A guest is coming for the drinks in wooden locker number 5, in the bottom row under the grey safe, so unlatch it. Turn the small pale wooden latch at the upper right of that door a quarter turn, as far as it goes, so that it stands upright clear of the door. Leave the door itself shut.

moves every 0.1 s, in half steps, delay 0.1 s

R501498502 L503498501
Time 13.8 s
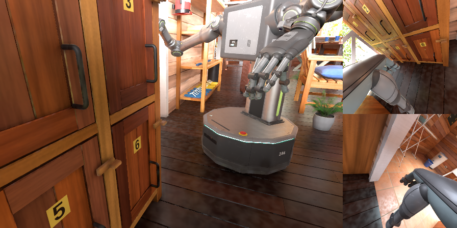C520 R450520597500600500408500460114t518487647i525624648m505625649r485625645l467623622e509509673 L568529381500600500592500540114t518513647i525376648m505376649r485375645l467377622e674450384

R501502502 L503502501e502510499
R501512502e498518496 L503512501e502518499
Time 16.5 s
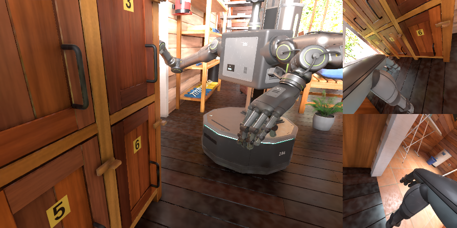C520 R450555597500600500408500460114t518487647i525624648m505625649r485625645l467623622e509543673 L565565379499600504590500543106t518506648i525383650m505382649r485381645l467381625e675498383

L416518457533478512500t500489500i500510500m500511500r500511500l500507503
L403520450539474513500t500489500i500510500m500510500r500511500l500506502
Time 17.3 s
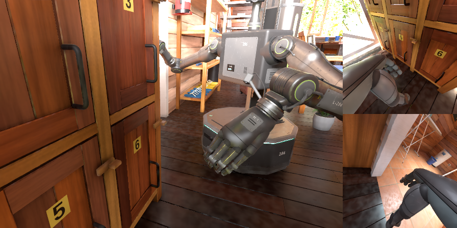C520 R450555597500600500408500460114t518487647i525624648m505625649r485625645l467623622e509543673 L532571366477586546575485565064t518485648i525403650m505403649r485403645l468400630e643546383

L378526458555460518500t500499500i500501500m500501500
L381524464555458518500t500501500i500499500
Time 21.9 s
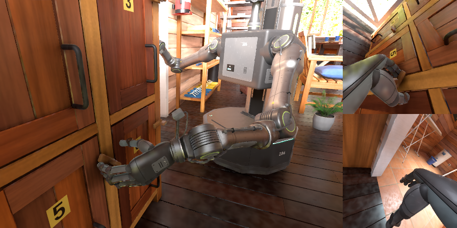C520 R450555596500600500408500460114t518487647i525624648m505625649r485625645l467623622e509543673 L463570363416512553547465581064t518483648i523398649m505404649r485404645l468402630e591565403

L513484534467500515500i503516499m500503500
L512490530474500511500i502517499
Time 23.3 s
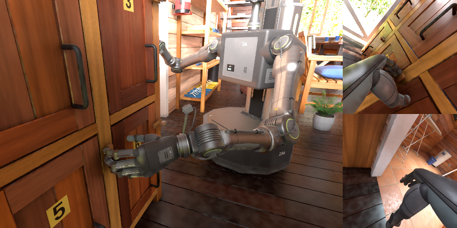C520 R450555597500600500408500460114t518487647i525624648m505625649r485625645l467623622e509543673 L465567367415516549549492587072t518491648i525402649m505400649r485397645l468396630e597571406

L548504459t500512500i499486501m500485501r500489500l499489496
R500498500 L563504448t500512500i500483500m500487500r500489500l499491496
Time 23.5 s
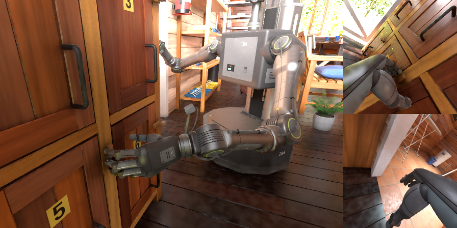C520 R450555597500600500408500460114t518487647i525624648m505625649r485625645l467623622e509543673 L467567366415516550549492587084t518498648i525399650m505393649r485389645l468392629e598571405

L579502444t500511499i500487499m500488500r500489500l498487494
L588500444i501490498l500492496
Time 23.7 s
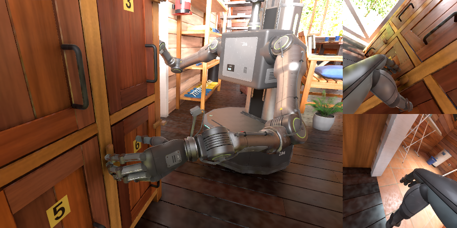C520 R450555597500600500408500460114t518487647i525624648m505625649r485625645l467623622e509543673 L471567362415516550549491587103t518506648i524387651m505383649r485382645l468387627e602570403

R503498501 L589498450i500493498l499492496
L579500460
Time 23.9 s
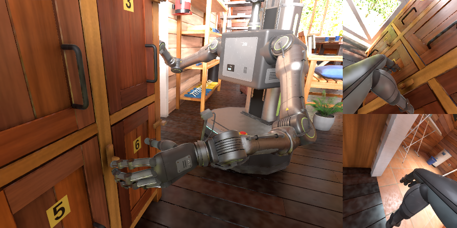C520 R450555597500600500408500460114t518487647i525624648m505625649r485625645l467623622e509543673 L478568357415516550549491587114t518512647i525381650m505377649r485376645l467381624e607569400

L562498472
L542498480
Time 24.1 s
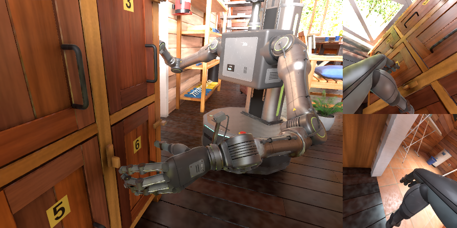C520 R450555597500600500408500460114t518487647i525624648m505625649r485625645l467623622e509543673 L485568353415516550549491587114t518512647i525376648m505376649r485375645l467378623e613568398

L524498490
R500498500
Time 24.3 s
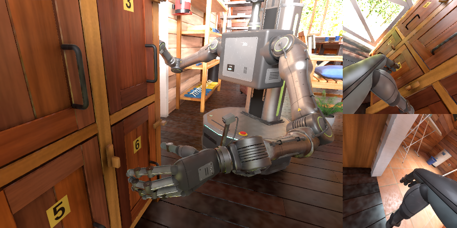C520 R450555597500600500408500460114t518487647i525624648m505625649r485625645l467623622e509543673 L489568352415516550549491587114t518512647i525376648m505376649r485375645l467377622e617568396

hold
hold
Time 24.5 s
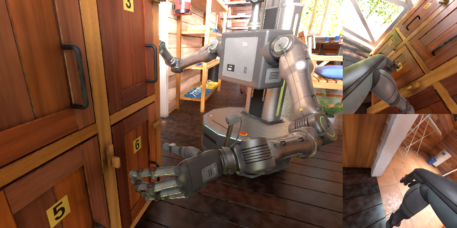C520 R450555597500600500408500460114t518487647i525624648m505625649r485625645l467623622e509543673 L490568351415516550549491587114t518512647i525376648m505376649r485375645l467377622e618567396

hold
hold
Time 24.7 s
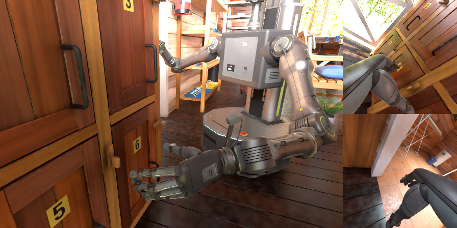C520 R450555597500600500408500460114t518487647i525624648m505625649r485625645l467623622e509543673 L490568351415516550549491587114t518512647i525376648m505376649r485375645l467377622e618567396

hold
hold
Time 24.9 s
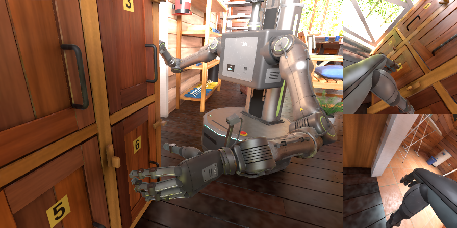C520 R450555597500600500408500460114t518487647i525624648m505625649r485625645l467623622e509543673 L490568351415516550549491587114t518512647i525376648m505376649r485375645l467377622e618567396

hold
hold
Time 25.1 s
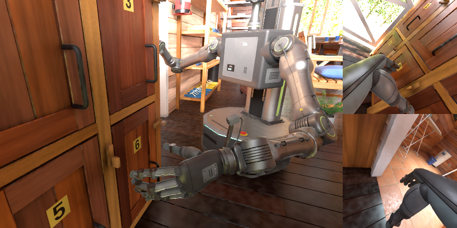C520 R450555597500600500408500460114t518487647i525624648m505625649r485625645l467623622e509543673 L490568351415516550549491587114t518512647i525376648m505376649r485375645l467377622e618567396

hold
hold
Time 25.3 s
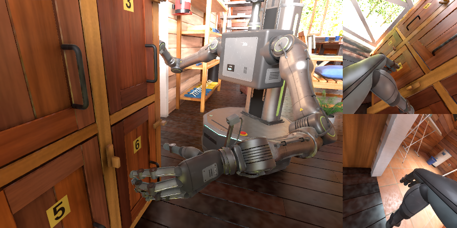C520 R450555597500600500408500460114t518487647i525624648m505625649r485625645l467623622e509543673 L490568351415516550549491587114t518512647i525376648m505376649r485375645l467377622e618567396

done
